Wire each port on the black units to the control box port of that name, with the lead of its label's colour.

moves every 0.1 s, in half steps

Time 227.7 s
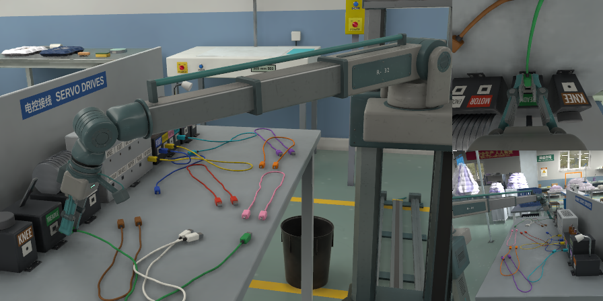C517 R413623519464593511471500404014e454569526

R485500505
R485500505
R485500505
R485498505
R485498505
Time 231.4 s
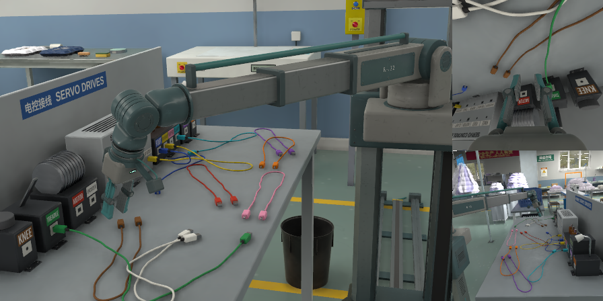C517 R440613518471593524435500424026e476561519

R579504498500550500500
R577504498500552500500
R577504498500550500500
R578504500499550498500
R578504500499550498500
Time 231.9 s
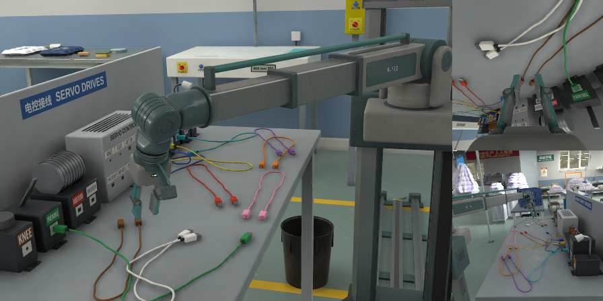C517 R455614517481593532413499451026e485561515

R580504499501552497500
R579504498502552499500
R578504500502550499500
R578504500500550500500
R578504500500550500500
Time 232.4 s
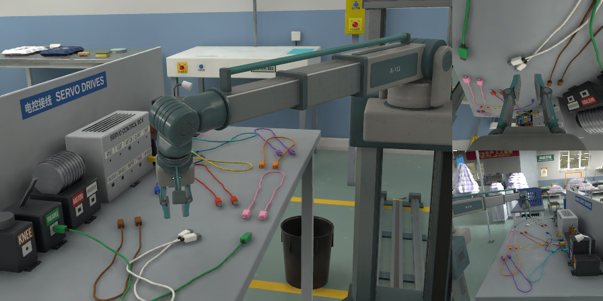C517 R471615517494593537401500485026e493562513

R578504500500550500500
R578504500499550498500
R578504500499550498500
R580506501500550500500
R586508500500550500500
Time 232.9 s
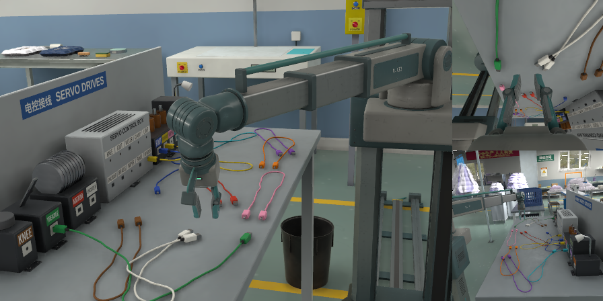C517 R487616517507593537402500519026e501563514

R590514500500544500500
R590520500500536500500
R572532502499524498500
R549540501499514498500
R525534500
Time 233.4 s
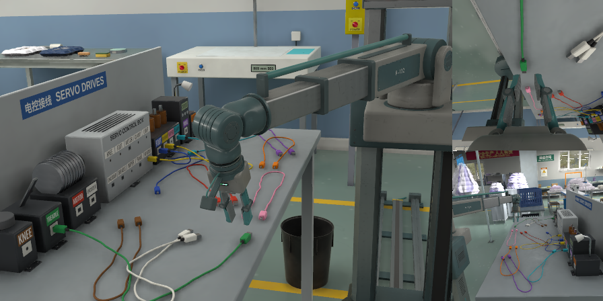C517 R503621517515593534409500542026e511567516

hold
hold
hold
hold
R502520499
R503538501500498500500
